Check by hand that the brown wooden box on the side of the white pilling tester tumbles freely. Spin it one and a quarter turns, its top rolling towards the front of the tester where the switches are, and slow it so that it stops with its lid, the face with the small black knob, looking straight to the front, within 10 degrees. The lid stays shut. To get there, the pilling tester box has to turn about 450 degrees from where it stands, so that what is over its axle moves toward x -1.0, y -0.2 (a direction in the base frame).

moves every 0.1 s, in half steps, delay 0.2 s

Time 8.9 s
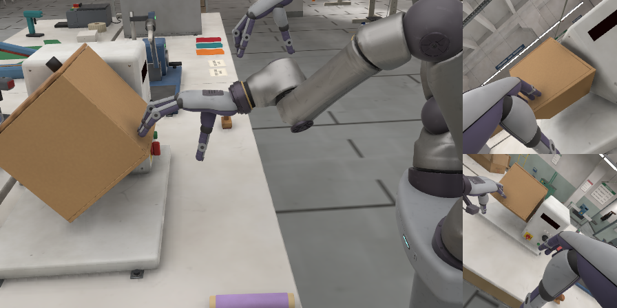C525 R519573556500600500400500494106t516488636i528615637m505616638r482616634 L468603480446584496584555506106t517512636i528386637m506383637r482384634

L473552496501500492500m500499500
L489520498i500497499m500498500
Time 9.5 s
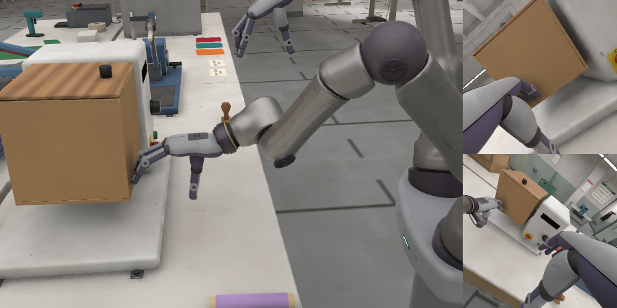C525 R519573556500600500400500494106t516488636i528615637m505616638r482616634 L462623480453588497588547506106t517513636i528387638m505386638r482384634

L551442504499500504500
L554404505499500508500i500501500
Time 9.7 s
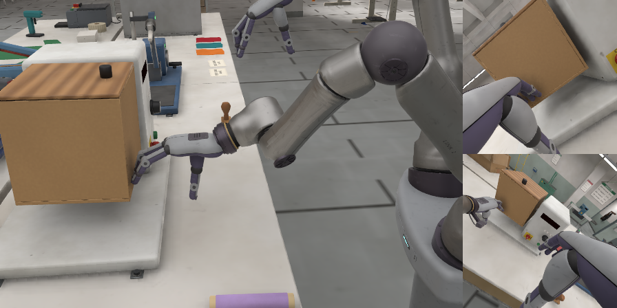C525 R519573556500600500400500494106t516488636i528615637m505616638r482616634 L462623480453588497588547506106t517512636i528386638m505385638r482384634

L539378504500500510500
L516362501498500512500
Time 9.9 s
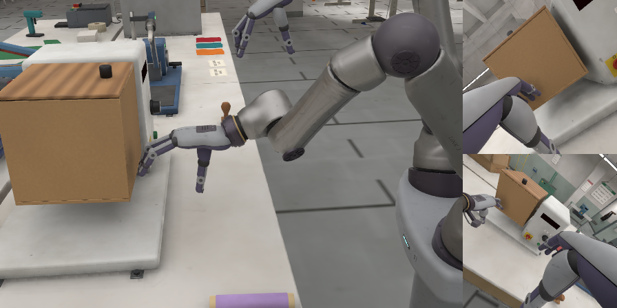C525 R519573556500600500400500494106t516488636i528615637m505616638r482616634 L468617480451587497587549506106t517512636i529384637m505384638r482384634

L496360501498500512500
L469364497500500510500
